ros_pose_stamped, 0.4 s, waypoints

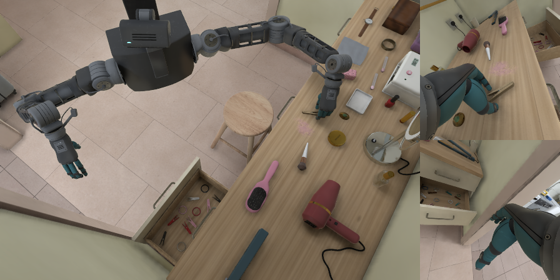R 392 -399 501, 0 0 -100, 100 0 0, 96, tips 15 -12 123, 21 106 124, 4 106 125, -13 107 122. L 494 582 427, 0 -1 -100, -88 47 -1, 22, tips 15 -21 124, 16 -72 125, 6 -44 75, -10 -40 66. Base. Camera 894 -39 1489, -38 12 -92, 34 94 -2
right_pose: {position: {x: 0.3917, y: -0.3992, z: 0.5013}, orientation: {x: -0.707, y: -0.707, z: 0.000, w: 0.000}}
right_gripper: {position: 0.0960}
right_thumb: {thumb_x: 0.0149, thumb_y: -0.0120, thumb_z: 0.1231}
right_index: {index_x: 0.0211, index_y: 0.1056, index_z: 0.1242}
right_middle: {middle_x: 0.0039, middle_y: 0.1063, middle_z: 0.1253}
right_ring: {ring_x: -0.0125, ring_y: 0.1067, ring_z: 0.1216}
left_pose: {position: {x: 0.4939, y: 0.5819, z: 0.4267}, orientation: {x: 0.515, y: -0.857, z: 0.003, w: 0.001}}
left_gripper: {position: 0.0222}
left_thumb: {thumb_x: 0.0148, thumb_y: -0.0207, thumb_z: 0.1243}
left_index: {index_x: 0.0156, index_y: -0.0719, index_z: 0.1255}
left_middle: {middle_x: 0.0061, middle_y: -0.0439, middle_z: 0.0745}
left_ring: {ring_x: -0.0099, ring_y: -0.0404, ring_z: 0.0658}
base: {forward: 0.0000, left: 0.0000, turn_left: 0.000}

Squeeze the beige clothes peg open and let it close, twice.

right_pose: {position: {x: 0.3913, y: -0.3996, z: 0.5011}, orientation: {x: -0.707, y: -0.707, z: 0.000, w: 0.000}}
left_pose: {position: {x: 0.4930, y: 0.5823, z: 0.4276}, orientation: {x: 0.520, y: -0.854, z: 0.000, w: 0.003}}
left_gripper: {position: 0.0186}
left_thumb: {thumb_x: 0.0149, thumb_y: -0.0253, thumb_z: 0.1242}
left_index: {index_x: 0.0149, index_y: -0.0687, index_z: 0.1253}
left_middle: {middle_x: 0.0060, middle_y: -0.0439, middle_z: 0.0746}
left_ring: {ring_x: -0.0099, ring_y: -0.0404, ring_z: 0.0659}
